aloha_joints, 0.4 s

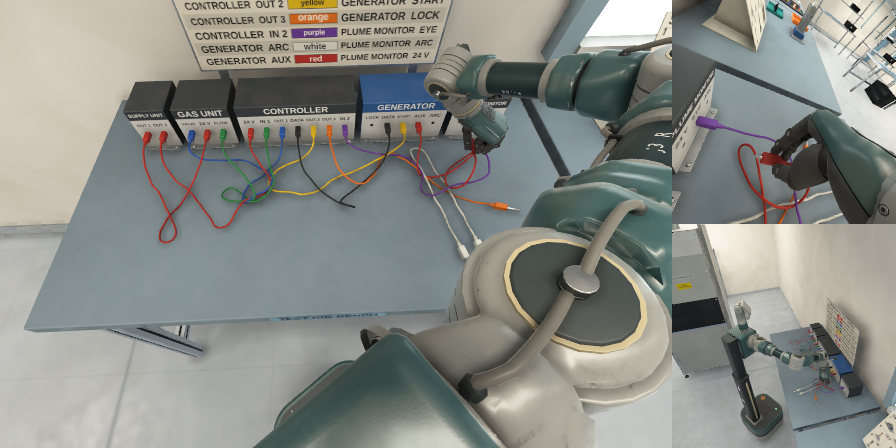R joints 79 87 -105 89 -117 95 -28, 318 -620 896, 3 -13 -99, -79 -61 5, 7, tips 13 32 125, 26 53 126, 7 54 126, -10 42 56, -22 42 51. Torso joints 735. Base. Head -37 60. Camera 104 -47 1439, 39 -30 -87, -61 -79 0
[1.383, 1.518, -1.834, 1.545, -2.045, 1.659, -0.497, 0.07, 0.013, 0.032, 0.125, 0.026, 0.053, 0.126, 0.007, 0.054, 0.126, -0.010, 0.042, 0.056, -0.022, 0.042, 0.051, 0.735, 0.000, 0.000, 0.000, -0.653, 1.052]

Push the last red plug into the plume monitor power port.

[1.330, 1.558, -1.855, 1.584, -2.205, 1.456, -0.680, 0.00, 0.017, 0.053, 0.118, 0.022, 0.041, 0.122, 0.006, 0.045, 0.121, -0.010, 0.042, 0.057, -0.021, 0.042, 0.051, 0.735, 0.000, 0.000, 0.000, -0.652, 1.051]
